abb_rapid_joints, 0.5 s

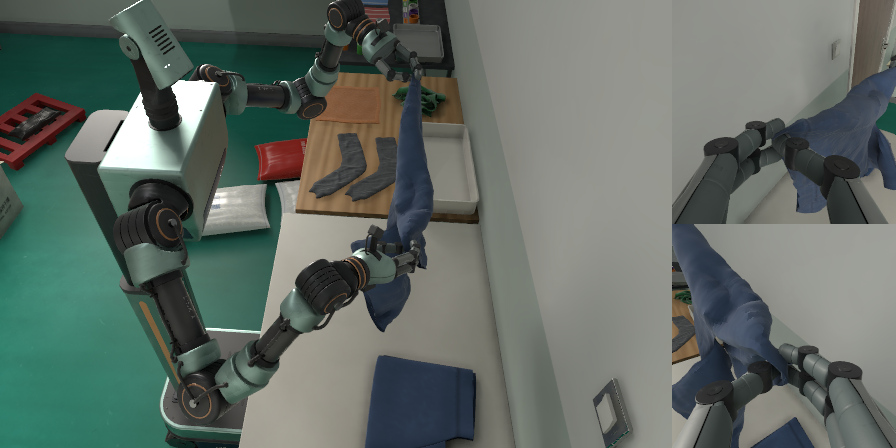R joints 30 44 120 78 -69 65, 572 -212 560, 67 66 -34, 74 -62 25, 0, tips 0 -8 146, 12 3 147, -12 4 148. L joints 53 35 115 71 -89 74, 577 214 674, 71 -62 -35, -71 -66 -26, 0, tips 0 -2 144, 12 -7 149, -12 -8 142. Torso joints 832. Base. Camera 462 -852 1336, -4 67 -74, 100 7 1
T_ROB_R: MoveAbsJ [29.6,44.0,120.5,77.7,-68.7,64.9], vmax, fine, tool0;
T_ROB_R: g_MoveTo 0.0;
T_ROB_R: Set_thumb [0.0,-8.2,146.0];
T_ROB_R: Set_index [11.5,3.1,146.8];
T_ROB_R: Set_middle [-11.5,4.1,148.1];
T_ROB_L: MoveAbsJ [53.0,34.6,115.2,71.2,-89.3,74.0], vmax, fine, tool0;
T_ROB_L: g_MoveTo 0.0;
T_ROB_L: Set_thumb [0.0,-2.3,143.7];
T_ROB_L: Set_index [11.5,-7.4,148.9];
T_ROB_L: Set_middle [-11.5,-7.8,141.8];
Set_torso [831.7];
Set_base [0.0,0.0,0.0];

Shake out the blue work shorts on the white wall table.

T_ROB_R: MoveAbsJ [41.7,41.9,118.0,76.2,-80.1,67.6], vmax, fine, tool0;
T_ROB_R: g_MoveTo 0.1;
T_ROB_R: Set_thumb [0.0,23.1,125.8];
T_ROB_R: Set_index [11.5,-20.9,132.2];
T_ROB_R: Set_middle [-11.5,-23.9,131.2];
T_ROB_L: MoveAbsJ [51.7,37.4,114.9,74.2,-88.7,70.5], vmax, fine, tool0;
T_ROB_L: Set_thumb [0.0,-27.4,125.2];
T_ROB_L: Set_index [11.5,24.5,131.0];
T_ROB_L: Set_middle [-11.5,-1.3,138.6];
Set_base [-0.1,0.1,0.0];
